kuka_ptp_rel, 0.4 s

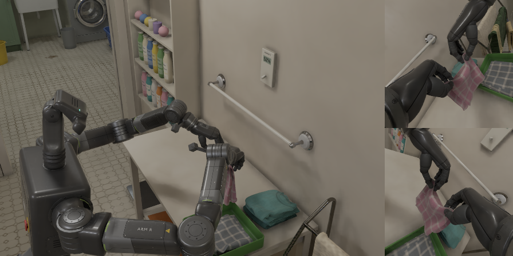R joints 99 38 -76 91 79 -54 18, 623 -72 974, 15 21 -97, 77 59 25, 0, tips 18 46 121, 22 61 126, 4 59 126, -13 53 122, -28 54 110. L joints 84 25 -52 89 63 -68 16, 625 29 974, 16 -22 -96, -76 60 -26, 0, tips 17 -45 121, 22 -59 126, 3 -58 126, -13 -52 122, -28 -53 110. Torso joints 185. Base. Camera 0 -1091 1841, 37 78 -50, 90 -44 -2

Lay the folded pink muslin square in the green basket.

R: PTP_REL {A1 -1.47, A2 4.81, A3 2.00, A4 0.94, A5 3.55, A6 0.22, A7 -5.69}
L: PTP_REL {A1 -0.43, A2 -3.65, A3 -1.02, A4 0.42, A5 -4.69, A6 2.01, A7 3.77}
